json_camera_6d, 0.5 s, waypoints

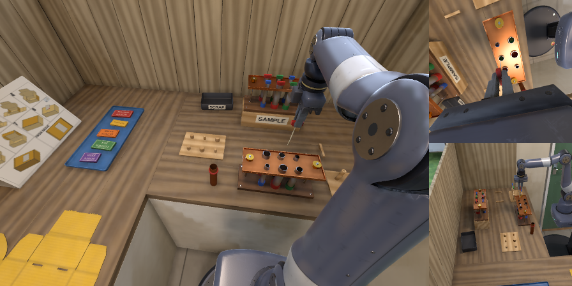R 260 -66 582, 1 67 74, -14 74 -66, 9. Base. Camera 702, 0 -67 -74
{"arm": {"position": [0.260, -0.066, 0.582], "rotation": [0.990, 0.099, -0.098, -0.139, 0.735, -0.664], "gripper": 0.009}, "base": [0.000, 0.000, 0.000]}

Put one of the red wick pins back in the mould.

{"arm": {"position": [0.199, -0.025, 0.637], "rotation": [0.990, 0.103, -0.093, -0.139, 0.735, -0.664], "gripper": 0.007}, "base": [0.000, 0.000, 0.000]}
